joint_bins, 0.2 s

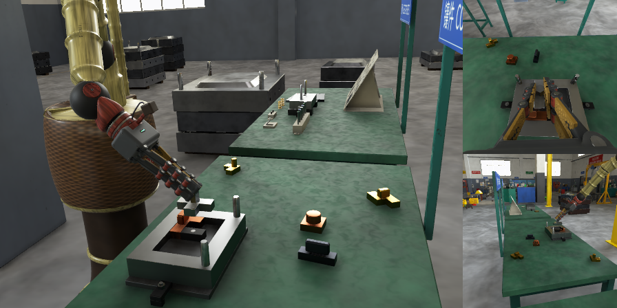R joints 50 21 51 67 -102 -41 -122, 630 -432 161, 74 12 -66, 16 -99 0, 18. Torso joints 285. Camera 1055 -1116 501, -41 85 -33, 91 41 -5

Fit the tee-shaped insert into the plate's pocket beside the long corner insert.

135 139 129 120 131 128 123 2 128
